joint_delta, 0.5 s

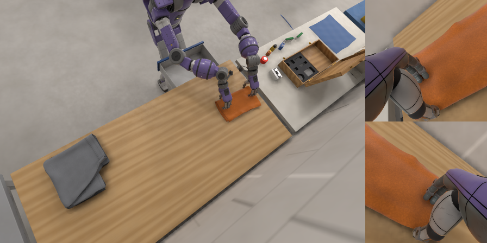R joints 95 10 -56 58 25 -69 45, 724 -64 843, 6 0 -100, 99 -9 6, 56, tips 15 11 124, 21 82 125, 3 82 125, -12 83 122. L joints 100 20 -61 53 44 -57 27, 744 141 844, 5 0 -100, -99 9 -5, 56, tips 15 -11 124, 21 -82 125, 4 -82 125, -12 -83 122. Torso joints 363. Base. Camera 911 -677 1868, -20 27 -94, 55 83 12

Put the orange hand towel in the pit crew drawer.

R496495499486497512499499t500501501i500499501m501499501r500499500 L495493500484498512495499t500498500i500501501m500500500r500501500 B500500500
